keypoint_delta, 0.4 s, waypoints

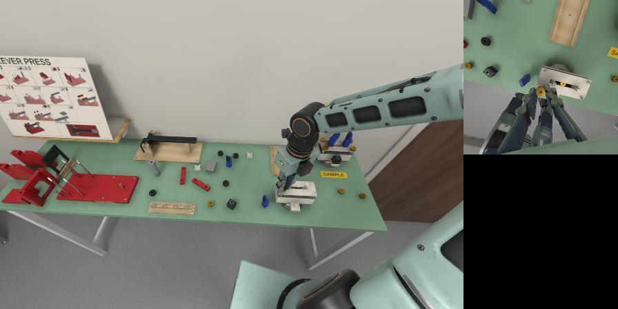R 175 572 339, 0 100 0, 90 0 45, 20. Base. Camera 712, 0 77 64, 100 0 0

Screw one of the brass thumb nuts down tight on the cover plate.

R500504500507500504493500497
